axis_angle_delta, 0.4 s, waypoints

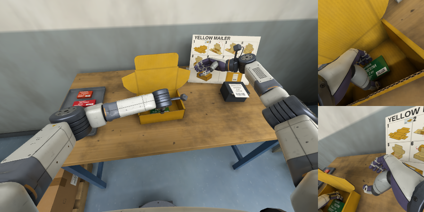R 744 -247 171, -12 86 -50, 99 14 0, 54, tips 15 12 124, 21 81 126, 4 82 125, -12 82 122, -27 84 109. L 590 -26 21, 0 0 -100, -99 -14 0, 71, tips 15 -4 124, 21 -90 125, 4 -90 125, -12 -90 121, -28 -91 108. Base. Head -2 49. Camera 128 -3 580, 66 -2 -75, -3 -100 0

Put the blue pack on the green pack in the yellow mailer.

right position: 0.0 0.0 0.0; gripper: 5.4; thumb: 0.0 0.0 0.0; index: 0.0 0.1 0.0; middle: 0.0 0.0 0.0; ring: 0.0 0.0 0.0; little: 0.0 0.0 0.0
left position: -0.1 1.6 8.1; gripper: 7.0; thumb: 0.0 0.0 0.0; index: 0.0 0.0 0.0; middle: 0.0 0.1 0.0; ring: -0.1 0.1 0.0; little: 0.0 0.0 0.0
